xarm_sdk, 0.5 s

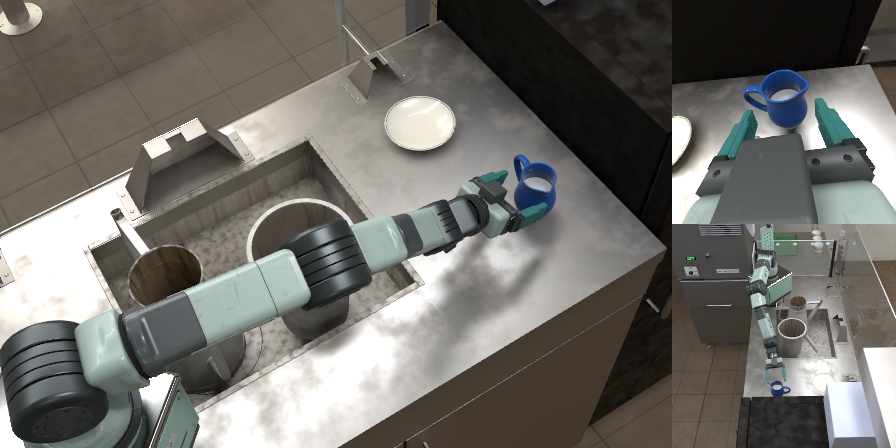R 608 -547 84, 72 -54 -44, -60 -80 -1, 84. Camera -336 -557 1385, 52 20 -83, 25 -97 -8
arm.set_servo_cartesian([608.3, -547.0, 84.4, -179.2, -64.2, -37.6])
arm.set_gripper_position(760)

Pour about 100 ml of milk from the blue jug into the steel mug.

arm.set_servo_cartesian([637.5, -571.4, 63.7, -179.4, -64.5, -33.9])
